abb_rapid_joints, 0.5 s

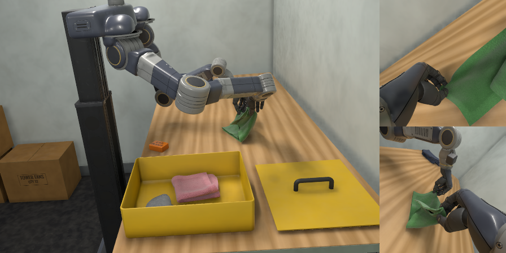R joints 35 69 -90 65 127 -61 -81, 522 -44 141, -1 33 -94, -4 94 33, 2, tips 18 41 122, 22 58 125, 4 58 124, -13 53 122, -28 55 109. L joints 8 19 -26 97 -7 -87 29, 500 142 74, -12 -2 -99, -97 -21 12, 1, tips 16 -42 122, 21 -58 125, 4 -56 125, -13 -52 121, -28 -54 110. Torso joints 626. Base. Camera 325 -1381 639, -4 93 -38, 100 1 -8
T_ROB_R: MoveAbsJ [35.4,68.7,-89.6,65.1,126.5,-61.4,-81.0], vmax, fine, tool0;
T_ROB_R: g_MoveTo 1.8;
T_ROB_R: Set_thumb [17.7,41.4,122.4];
T_ROB_R: Set_index [21.9,58.5,125.3];
T_ROB_R: Set_middle [3.7,58.0,124.5];
T_ROB_R: Set_ring [-12.7,53.0,121.7];
T_ROB_R: Set_little [-27.9,54.8,109.5];
T_ROB_L: MoveAbsJ [8.3,18.6,-25.6,96.7,-7.1,-87.2,29.1], vmax, fine, tool0;
T_ROB_L: g_MoveTo 0.7;
T_ROB_L: Set_thumb [15.8,-41.6,122.5];
T_ROB_L: Set_index [21.3,-58.4,125.4];
T_ROB_L: Set_middle [3.5,-56.2,124.6];
T_ROB_L: Set_ring [-12.9,-52.3,121.4];
T_ROB_L: Set_little [-27.6,-54.2,109.5];
Set_torso [626.4];
Set_base [0.0,0.0,0.0];

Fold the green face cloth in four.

T_ROB_R: MoveAbsJ [37.8,68.6,-88.3,66.6,127.9,-64.1,-81.8], vmax, fine, tool0;
T_ROB_R: g_MoveTo 0.0;
T_ROB_R: Set_thumb [16.6,54.3,117.2];
T_ROB_R: Set_index [20.8,46.9,121.2];
T_ROB_R: Set_middle [4.5,54.4,122.6];
T_ROB_R: Set_ring [-12.7,52.9,121.7];
T_ROB_R: Set_little [-27.8,55.2,109.5];
T_ROB_L: MoveAbsJ [9.8,18.5,-25.3,103.4,-6.0,-88.7,24.1], vmax, fine, tool0;
T_ROB_L: g_MoveTo 0.0;
T_ROB_L: Set_thumb [17.3,-56.2,116.5];
T_ROB_L: Set_index [19.9,-48.2,122.0];
T_ROB_L: Set_middle [3.9,-52.1,122.7];
T_ROB_L: Set_ring [-12.9,-53.1,121.4];
T_ROB_L: Set_little [-27.5,-54.1,109.5];
